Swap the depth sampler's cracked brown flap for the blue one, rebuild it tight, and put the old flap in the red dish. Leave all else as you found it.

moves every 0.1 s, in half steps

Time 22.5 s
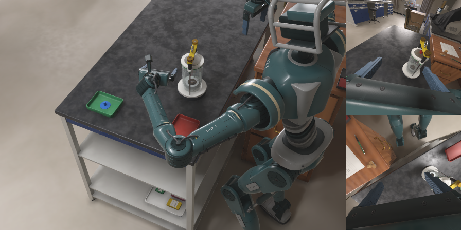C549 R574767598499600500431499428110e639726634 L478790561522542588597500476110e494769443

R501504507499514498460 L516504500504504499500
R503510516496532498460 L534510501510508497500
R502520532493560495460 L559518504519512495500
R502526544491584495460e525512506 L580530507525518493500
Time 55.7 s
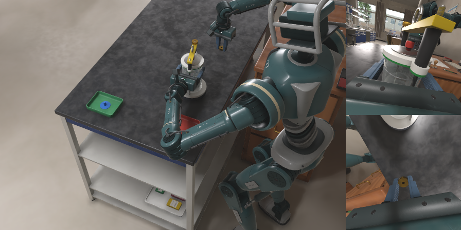C549 R546825630500600500422500563024e619758642 L513818595541499591591499459089e491800472

R502602503503586500500
R500598500503580500500
R499580498501564502500
R502562499501544502500e493524498
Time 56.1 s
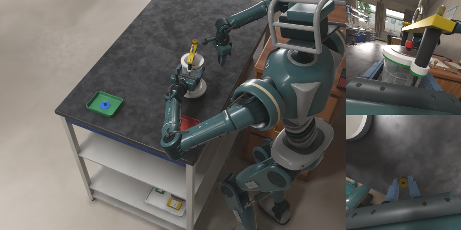C549 R546846630500600500470500596024e617768642 L513818595541499591591499459089e491800472

R502540499500522500500e489512496
R500522500500508500500e496510498
R498512501e500506500
hold
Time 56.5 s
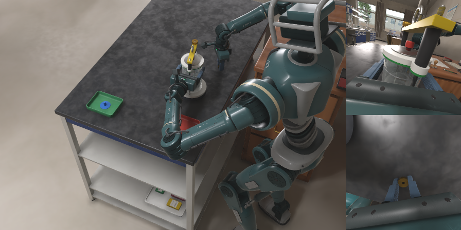C549 R546853630500600500481500598024e615770641 L513818595541499591591499459089e491801473

R500504500
hold
hold
R500504500500500500512
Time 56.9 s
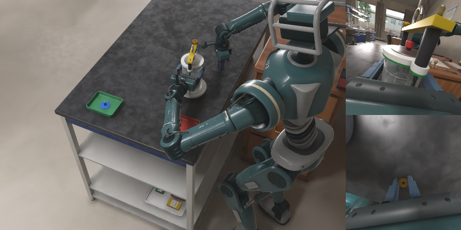C549 R546853630500600500481500598025e615770641 L513818595541499591591499459089e491801472

hold
hold
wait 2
R501492502
R501482502
